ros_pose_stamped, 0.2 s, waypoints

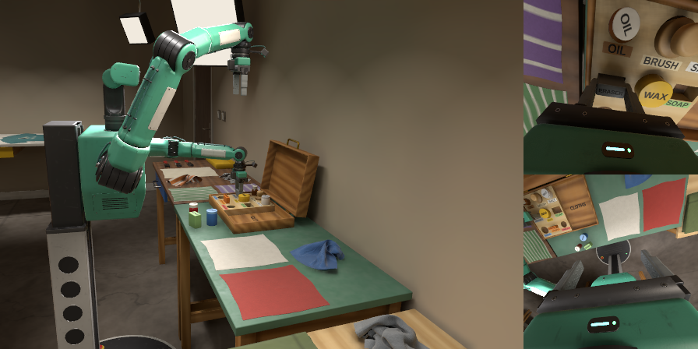R 499 -44 606, 0 0 -100, 0 -100 0, 110. L 629 466 63, -1 0 -100, 7 -100 0, 48. Base. Camera 151 -1482 648, 29 93 -24, 96 -29 3
right_pose: {position: {x: 0.4991, y: -0.0437, z: 0.6056}, orientation: {x: 1.000, y: 0.000, z: -0.001, w: 0.001}}
right_gripper: {position: 0.1100}
left_pose: {position: {x: 0.6290, y: 0.4661, z: 0.0626}, orientation: {x: -0.999, y: -0.036, z: 0.003, w: 0.002}}
left_gripper: {position: 0.0484}
base: {forward: 0.0000, left: 0.0000, turn_left: 0.000}

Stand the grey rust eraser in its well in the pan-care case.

right_pose: {position: {x: 0.4992, y: -0.0436, z: 0.6055}, orientation: {x: 1.000, y: 0.000, z: -0.001, w: 0.001}}
left_pose: {position: {x: 0.6289, y: 0.4662, z: 0.0622}, orientation: {x: -0.999, y: -0.036, z: 0.003, w: 0.002}}
left_gripper: {position: 0.0634}
